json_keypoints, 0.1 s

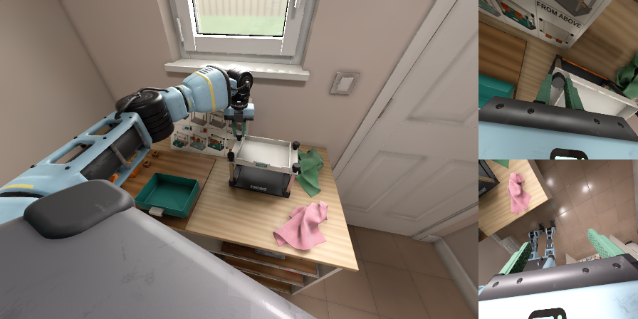R 350 -288 458, 1 1 -100, 0 -100 -1, 110. L 648 294 194, 0 0 -100, 42 -91 0, 24. Base. Head 27 44. Camera 152 38 581, 64 33 -70, 46 -89 0
{"right": {"points": [349.5, -289.0, 577.9, 350.1, -223.4, 458.2, 350.2, -353.4, 457.5]}, "left": {"points": [648.4, 294.6, 313.9, 657.7, 274.0, 194.0, 639.1, 314.4, 193.8]}, "base": [0.0, 0.0, 0.000], "head": [0.477, 0.770]}

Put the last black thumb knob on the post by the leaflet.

{"right": {"points": [349.7, -289.3, 578.0, 350.3, -223.6, 458.3, 350.3, -353.6, 457.6]}, "left": {"points": [647.7, 294.5, 313.9, 648.5, 283.2, 194.0, 649.1, 303.7, 193.8]}, "base": [-0.1, 0.1, 0.000]}
